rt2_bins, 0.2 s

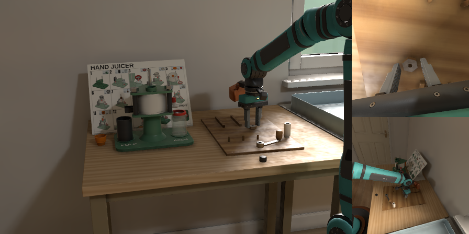R 637 39 35, -1 0 -100, -20 98 0, 42. Camera -672 712 505, 92 -25 -29, -27 -96 -3

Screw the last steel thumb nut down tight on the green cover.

0 128 128 125 128 128 128 158
